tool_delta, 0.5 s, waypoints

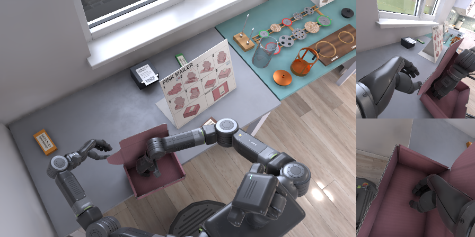R -61 1406 412, 35 93 -4, -92 34 -18, 19, tips 15 29 125, 21 64 125, 4 63 125, -12 66 122, -27 67 109. L -242 1247 452, 77 64 0, -3 3 -100, 18, tips 15 -30 125, 21 -63 126, 4 -63 125, -13 -64 121, -27 -66 109. Base. Camera 1428, 4 89 45, 100 -5 0

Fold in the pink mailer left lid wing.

R500502509501501500510t500500500i501508502m499512504r500501501l500500500 L506515513506508496509t500507500i500495500m500494501r500495500l500495500 B500500500
